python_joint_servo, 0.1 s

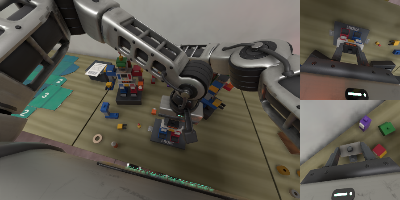R joints 87 -8 -124 41 -107 60 91, 659 -50 53, 55 -28 -78, -46 -89 0, 63. L joints 102 5 -106 116 -85 72 -74, 274 -34 109, 1 0 -100, 4 100 0, 39. Torso joints 374. Base. Head 12 54. Camera 109 16 458, 58 12 -81, 21 -98 0
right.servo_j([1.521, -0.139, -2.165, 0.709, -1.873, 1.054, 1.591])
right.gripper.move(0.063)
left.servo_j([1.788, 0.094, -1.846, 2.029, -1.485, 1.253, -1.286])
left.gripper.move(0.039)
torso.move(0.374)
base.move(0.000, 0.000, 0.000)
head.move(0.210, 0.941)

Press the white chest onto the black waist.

right.servo_j([1.532, -0.135, -2.159, 0.715, -1.865, 1.063, 1.582])
right.gripper.move(0.025)
left.servo_j([1.777, 0.100, -1.857, 2.033, -1.496, 1.240, -1.286])
left.gripper.move(0.000)
torso.move(0.372)
